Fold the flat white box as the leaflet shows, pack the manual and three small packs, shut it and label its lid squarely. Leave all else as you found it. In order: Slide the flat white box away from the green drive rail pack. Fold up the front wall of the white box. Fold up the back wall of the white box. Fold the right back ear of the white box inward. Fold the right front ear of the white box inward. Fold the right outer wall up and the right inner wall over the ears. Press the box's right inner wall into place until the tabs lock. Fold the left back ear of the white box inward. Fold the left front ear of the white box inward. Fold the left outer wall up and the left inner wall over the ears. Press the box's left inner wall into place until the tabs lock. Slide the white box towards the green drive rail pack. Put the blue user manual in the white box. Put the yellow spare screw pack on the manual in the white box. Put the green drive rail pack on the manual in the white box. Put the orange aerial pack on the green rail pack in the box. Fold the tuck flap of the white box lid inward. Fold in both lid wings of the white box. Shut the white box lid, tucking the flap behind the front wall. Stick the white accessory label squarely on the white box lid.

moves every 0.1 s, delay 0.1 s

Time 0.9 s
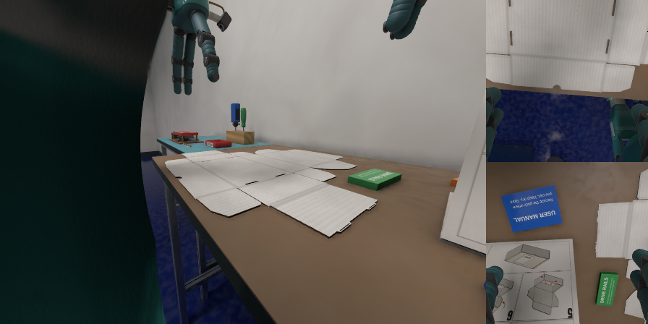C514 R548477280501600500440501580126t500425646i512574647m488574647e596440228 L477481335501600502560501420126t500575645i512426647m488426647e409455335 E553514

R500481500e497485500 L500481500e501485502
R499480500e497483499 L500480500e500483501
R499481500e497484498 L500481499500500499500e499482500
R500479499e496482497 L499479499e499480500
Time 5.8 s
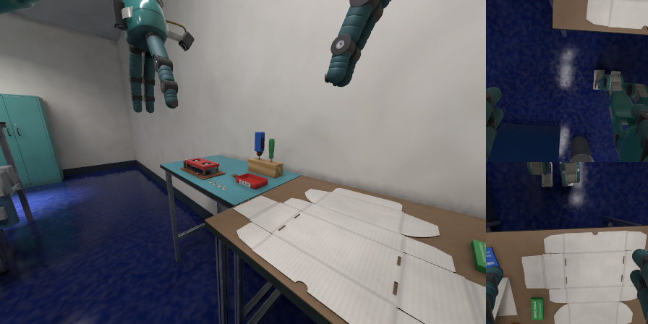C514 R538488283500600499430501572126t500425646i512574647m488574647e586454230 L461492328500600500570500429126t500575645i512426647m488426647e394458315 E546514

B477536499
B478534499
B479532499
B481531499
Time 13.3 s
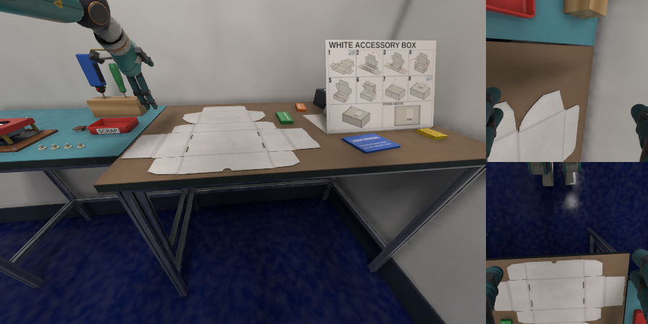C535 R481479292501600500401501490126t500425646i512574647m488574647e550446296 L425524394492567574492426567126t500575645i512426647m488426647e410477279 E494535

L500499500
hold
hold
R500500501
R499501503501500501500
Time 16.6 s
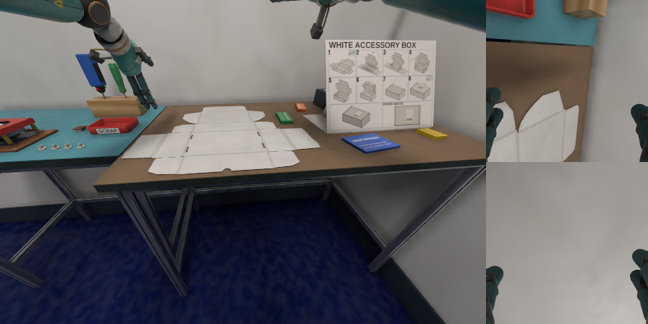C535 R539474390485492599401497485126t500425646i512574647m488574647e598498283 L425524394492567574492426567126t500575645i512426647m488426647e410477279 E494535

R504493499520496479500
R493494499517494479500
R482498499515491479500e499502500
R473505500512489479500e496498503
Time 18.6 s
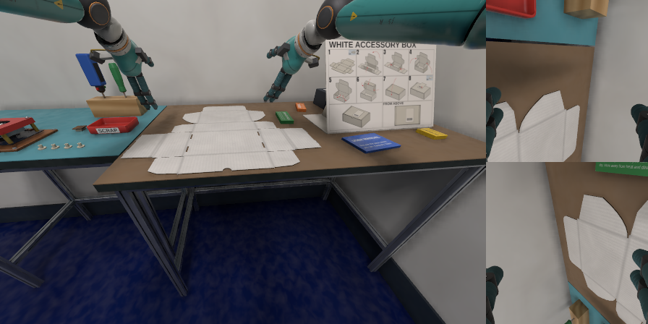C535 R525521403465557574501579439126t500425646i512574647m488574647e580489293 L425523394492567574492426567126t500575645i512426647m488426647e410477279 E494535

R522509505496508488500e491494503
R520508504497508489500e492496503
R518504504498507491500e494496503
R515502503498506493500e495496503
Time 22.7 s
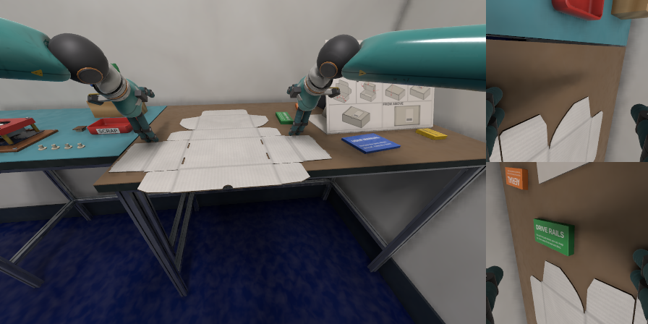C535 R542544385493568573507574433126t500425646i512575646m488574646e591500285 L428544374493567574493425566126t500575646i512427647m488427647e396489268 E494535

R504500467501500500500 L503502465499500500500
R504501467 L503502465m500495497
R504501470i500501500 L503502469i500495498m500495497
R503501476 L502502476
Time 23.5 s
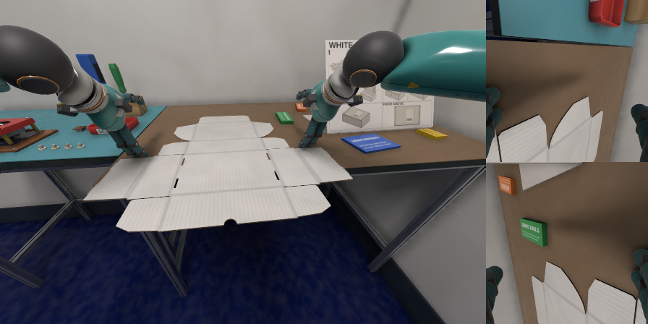C535 R544544366493567574507574433126t500425645i512575647m488574646e605504275 L430544354493567574493426566126t500575645i512425646m488425646e384490257 E494535

R500499500t500504500i500496500m500497500 L499501499i500497499
R500488501t500512500i500488500m500488500 L499491500
R499477500500499501500t500512500i500488500 L502481501498500500500t500496500i500503499m500504500
R492474485500493502500t500510500i500489500m500489500 L516480501491500499500t500488500i500514501m500514501
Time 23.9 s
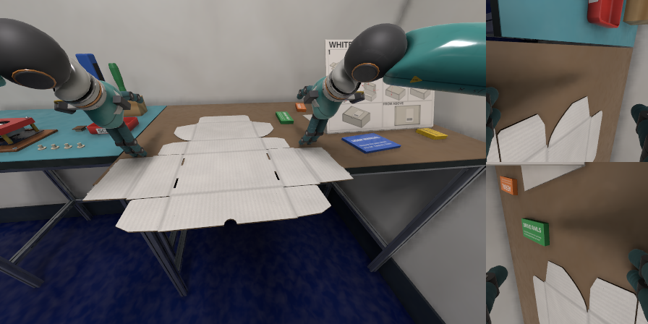C535 R544541366493567574507574433117t500433646i512567647m488567647e606503275 L430541354493567573493426567126t500575645i512423646m488423645e384489257 E494535

R486481467501487502500t500507500i500489500m500489500 L531491499482500498500t500488500i500514501m500514501
R482493455501484502500t500506500i500488500m500489500e525493482 L540501498477500498500t500490499i500512500m500513500
R480502449501481503500t500505500i500489500m500489500 L543509497475499498500t500493500i500511500m500510500
R478506446501480503500t500506500i500489500m500489500 L544513496474499498500t500494500i500504500m500505500
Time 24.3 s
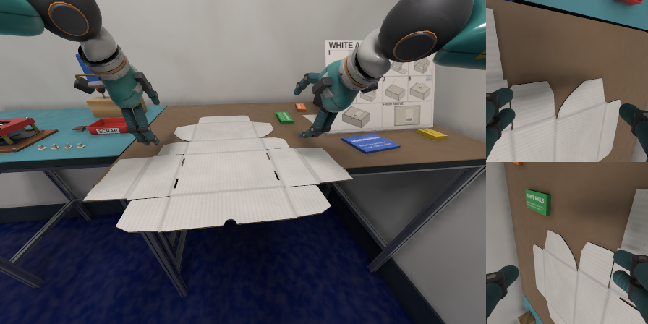C535 R536535348473566571520575438092t500443646i512551647m488552647e616499268 L446540353495587548490452587102t500561645i512441647m488441647e397483270 E494535

R478506446501480503500t500507500i500488500m500489500 L544514496474500497500t500495500i500505500m500504500
R479506449500481503500t500508500i500489500m500489500 L542513497475500497500t500502501i500503500m500504500
R480506450500482503500t500508500i500495500m500496500e514496484 L540514497477500498500t500504500i500501500m500502500
R479506449500481504500t500509500i500496500m500495500e513495486 L532520498481500498500t500498500i500501500
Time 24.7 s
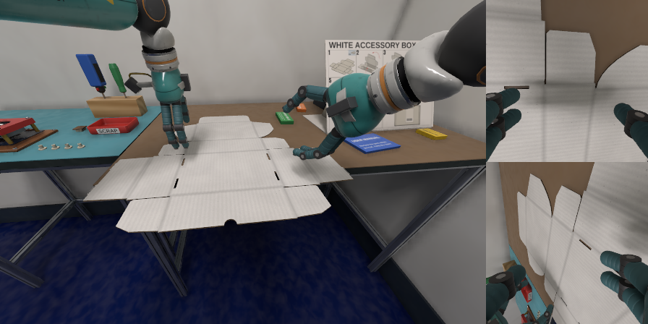C535 R527537327453563562532577445074t500450646i512540647m488541647e622499261 L463545351498599516489484598096t500559646i512445647m488446647e416483280 E494535

R478506448501480504500t500509500e510497487 L522528499487499499500t500487500i500509500m500509500
R477506447501480503500t500499500e507499489 L511527499493499499500t500498499i500501500m500499500
R477506448501481503500t500510498i500489498m500489498e505501491 L503517500t500500499m500499500
R477516453500483503500t500504500i500499500m500499500e499517488 L499512500m500496500
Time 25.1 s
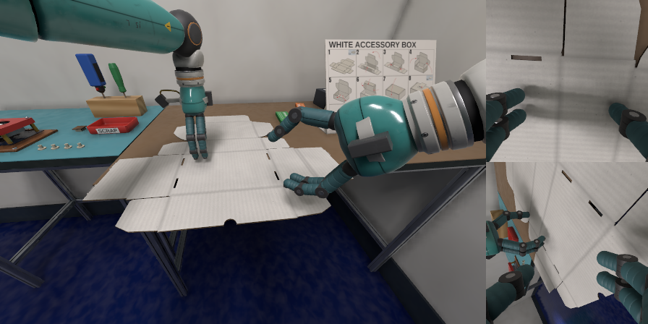C535 R516540300432559544543580459062t500457646i512536647m488536647e627498255 L471555349501600498489502599090t500555646i512448647m488448647e438486284 E494535

R477527461500485502500t500512498i500493499m500493499e492536482 L499510500
R480534477500491501500t500499501i500505501m500505501e485543479 L499508500
R485536495t500498500e483538484 L499511500i500499500
R490527509 L499514500
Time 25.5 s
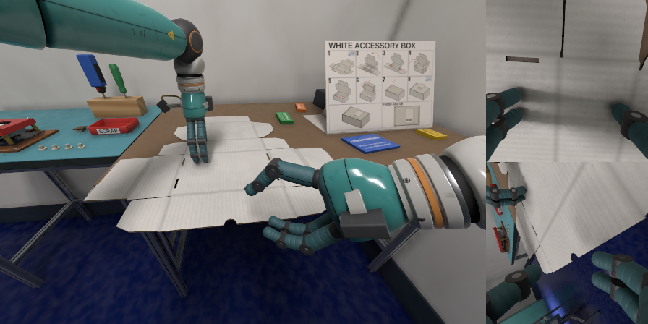C535 R507553290426557534547581465056t500463646i512535647m488535647e621515247 L471557350500600499489501599092t500554645i512446646m488446646e440487284 E494535

R494515516m500502500 L499516499
R498504515 L499517499t500502501
Li500500501
hold
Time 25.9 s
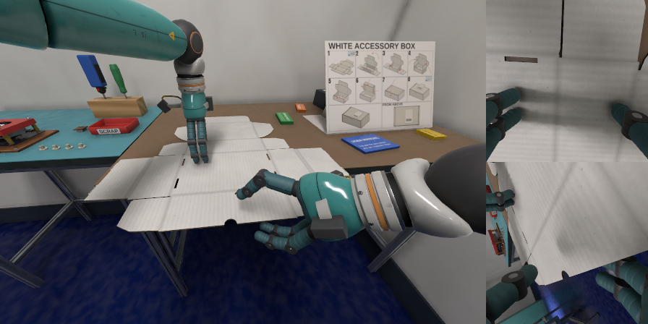C535 R505557294426558534547581465059t500461645i512537647m488537647e619516250 L471557350500600499489501599092t500554645i512445646m488445646e440487284 E494535

hold
hold
L499517499499500500500t500503501
R499499504 Li500501502m500501501
R499499505
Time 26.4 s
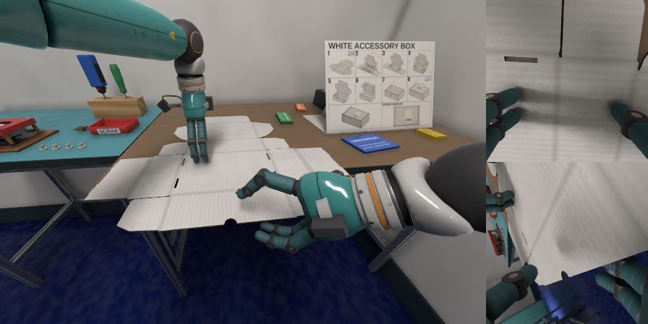C535 R505557294426558534547581465059t500461645i512537647m488537647e619516250 L471557351500600500489500599092t500554645i512445646m488445646e440487285 E494535

R500499505 Lt500504501
Lm500501501
hold
Lt500505500m500502501
R499499502 Li500502501
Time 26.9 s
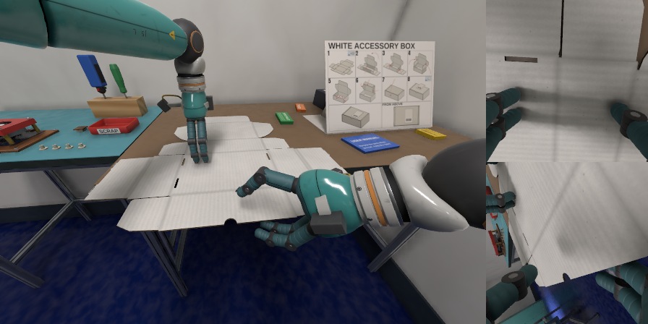C535 R505557295426558534547581465059t500461645i512537647m488537647e619516250 L471557351500600500489500599092t500554646i512445647m488445647e440487285 E494535

R499493503499500498500
R498486504498501496500 Lt500506500
R497482507498503495500
R497481510497504494500
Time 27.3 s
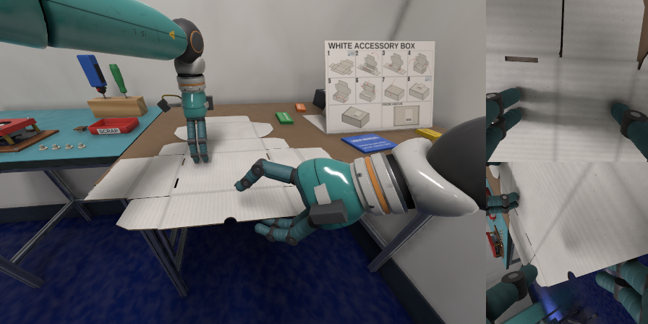C535 R505553295429561534550579463060t500461645i512539647m488537647e618515253 L471557350500600500489500599092t500554646i512445647m488445647e440487285 E494535

R497481514496504494500
R496482517496504494500i500495499
R495484521496504493500i500493499 Lt500506499
R495487523496503492500i500490499e483485530 Lt500507499
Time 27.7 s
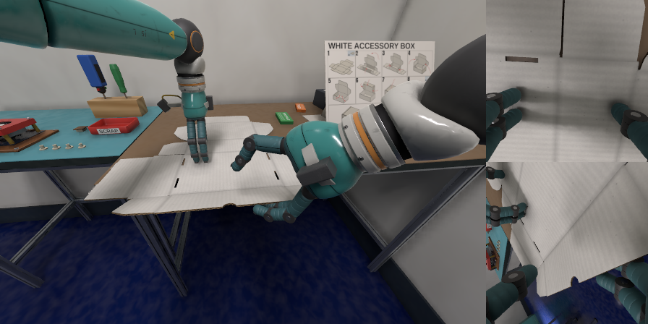C535 R503545301438571534555570454063t500461645i512544647m488538647e612512264 L471557350500600499488500599092t500555646i512446647m488446647e440487285 E494535

R495490524495503491500i500489499
R495492525494504491500i500488499
R495495525494504490500i500488499
R494497526494504490500i500488500
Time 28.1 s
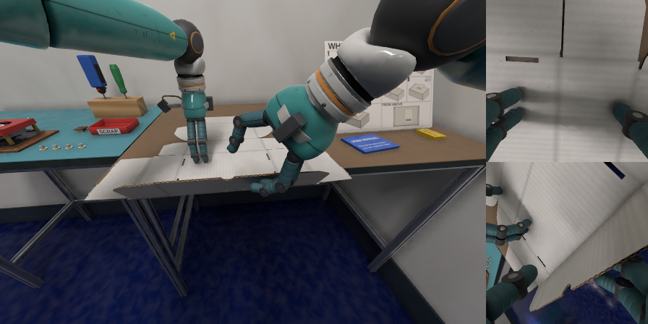C535 R502542308448580531560559446061t500461645i512541646m488538647e605508273 L471557350500600499489501599093t500556645i512446647m488446647e440487285 E494535

R494500526493504491500i500489500 Lt500505500m500501500
R495503525493504492500i500489500
R495506525493504492500
R495509524493504492500
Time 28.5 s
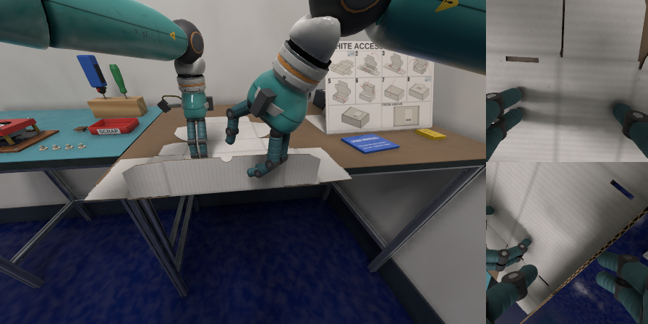C535 R500542318463590524563543435060t500461645i512538647m488538647e592502284 L471557350500600499489501599093t500556645i512446647m488446647e440487285 E494535

R495511523493504493500i500490499
R496513522493504493500
R497515520495503494500 Lt500504500i500500501m500500501
R497516518496502496500
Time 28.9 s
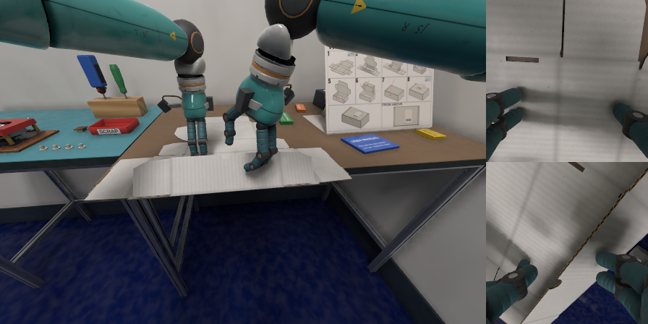C535 R499546325473595516563530429059t500461645i512537646m488538647e584500288 L471557350500600499489501599093t500556645i512446647m488446647e440487285 E494535

R499513514498501498500
Lm500499500
R502511509501500500500
Ri500487501 Lt500502501
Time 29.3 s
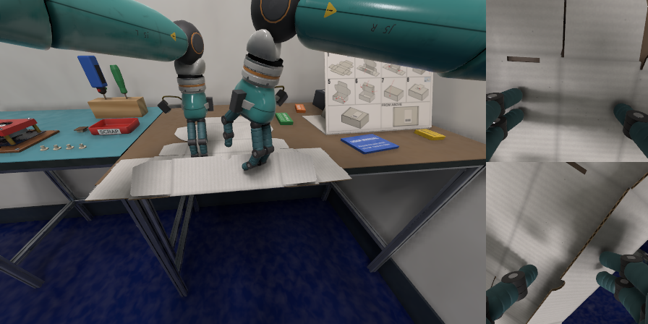C535 R498547327477597512563524426061t500461645i512540645m488538647e579499291 L471557350500600499489501599093t500557645i512447647m488447647e441487285 E494535

R502506505504499502500i500487501 Li500498501m500498500
R503501500506497504500i500486501
R503497496506496506500 Lt500502500m500498500
R503494493507496507500i500488500
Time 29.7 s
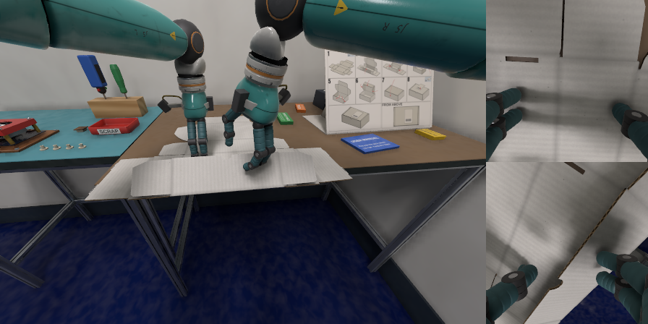C535 R499545325474595516563530429058t500461645i512535647m488538647e583500289 L471557351500600500489500599093t500555646i512445647m488445647e440487285 E494535

R503493489507496507500
R503494487507496507500i500495500
R503495487506496507500i500498500 Lt500504500
R502497487505496506500i500501500
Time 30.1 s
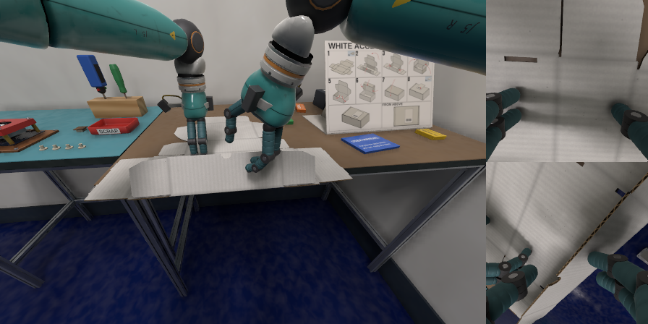C535 R500542319465591524564542435055t500461645i512529647m488538647e590501286 L471557351500600500489500599093t500555646i512445647m488445646e440487284 E494535

R501499492503497504500i500503500 Li500501501
R500501498501499502500i500505500 Lm500501501
Ri500505499 Lt500504500
Ri500505499 Lm500501500
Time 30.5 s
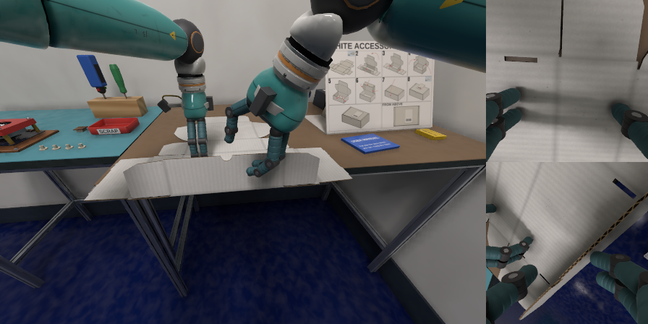C535 R500541316459588526563548439057t500461645i512533647m488538647e595503283 L471557351500600499489501599093t500555646i512445647m488445647e440487284 E494535

Ri500505499 Lt500505500
Ri500504500
Ri500503500 Li500501501
R501504503
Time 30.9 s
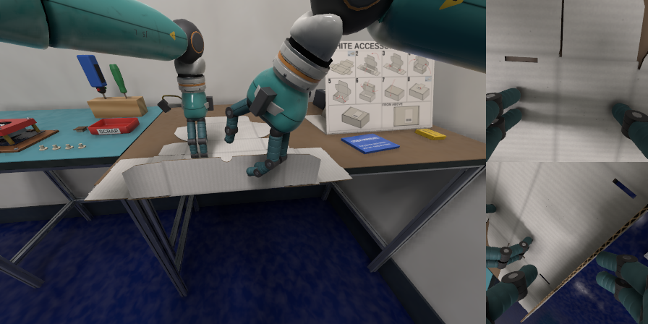C535 R500541316460588526563547439060t500461645i512537646m488538647e595503283 L471557350500600499489501599093t500555646i512445647m488445646e440487284 E494535

R501505503 Li500501501
R500504502
Ri500500501
hold
hold
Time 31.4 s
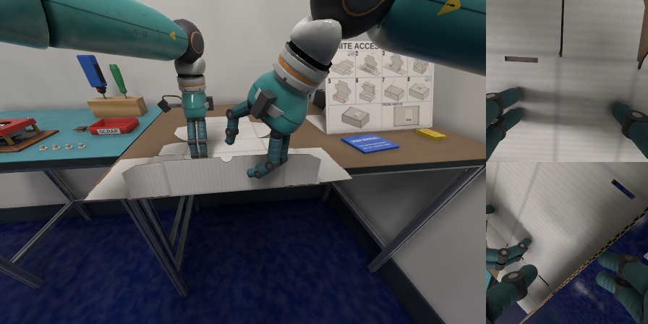C535 R501542316460588526563547439060t500461645i512539646m488538647e595503282 L471557350500600499489501599093t500555646i512445646m488445646e440487284 E494535

R500496501 Li500502501
R500488499i500499500 Lm500501501
R500481497i500498500
R500478496500500500500i500497500 Lt500506500i500501501m500500501
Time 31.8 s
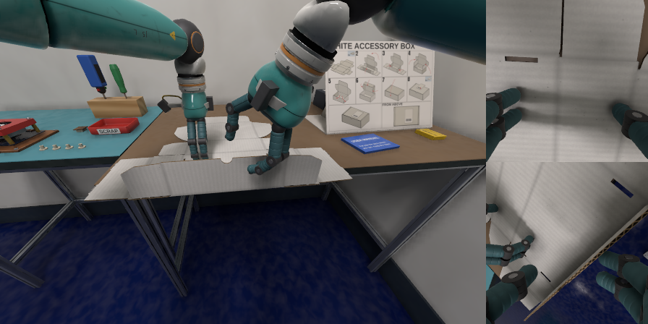C535 R501538315460588526563547439061t500461645i512540647m488538647e595502283 L471557350500600499489501599093t500555646i512445646m488445646e440487284 E494535

R500482502498506498500 L499512499t500508499i500499501m500498501
R499491510496514495500 L499503499t500506500i500502501m500501501
R498498515494519493500 L499491499t500491500i500509500m500509500
R497502517493521492500 L499478499t500485500i500511499m500510499
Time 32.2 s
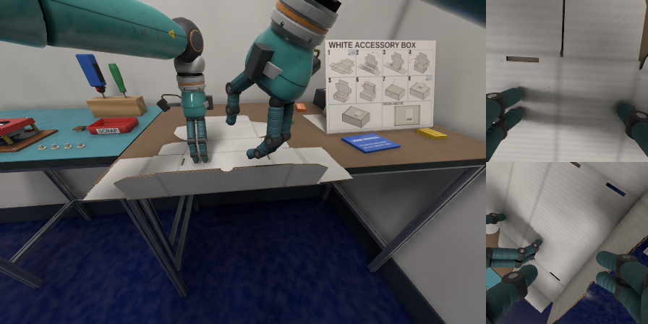C535 R501531316468590528556542429059t500461645i512537647m488538647e592497286 L471556349500600498489502599097t500561645i512447647m488446647e440486284 E494535

R497503517493523492500 L496471500500496496500t500486500i500510499m500510499
R498505517493523492500i500500499 L490474501498490491500t500492500i500512500m500511500
R498511516494521492500 L484482503496485487500t500495500i500505500m500511500
R498519514494518493500i500501500 L482490503495482484500t500495500i500505500m500505500
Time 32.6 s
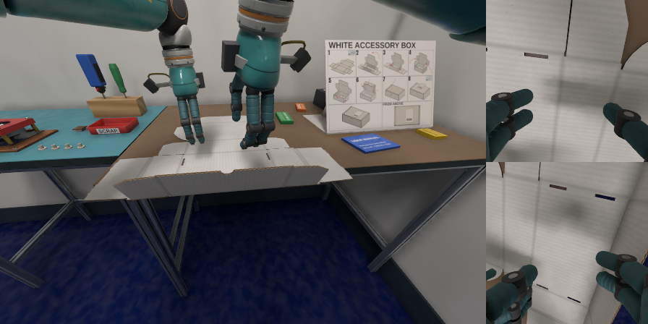C535 R500532324488596526532528410059t500461645i512537647m488538647e579495292 L469544350509600498479504598069t500545646i512460647m488459647e432482284 E494535

R499532509496512496500 L481496502495481483500t500494500i500505500m500505500
R500544503499505498500 L482497502495481483500t500496500i500504500
R500544500 L482497503496481483500t500495500
R500533499 L482497503496481483500t500499500
